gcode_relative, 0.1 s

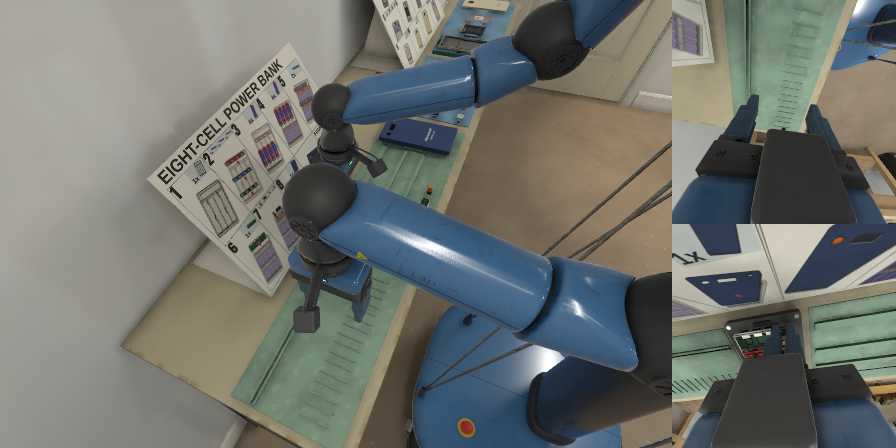R 514 -36 43, 1 0 -100, 0 -100 0, 9. L 401 218 129, 0 0 -100, -100 1 0, 69. Base. Camera 270 422 626, 30 -53 -79, -91 -42 -7

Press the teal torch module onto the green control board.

T1 G91 G1 X0.0 Y0.0 Z-1.4 A0.0 B0.0 C0.0 S0.0
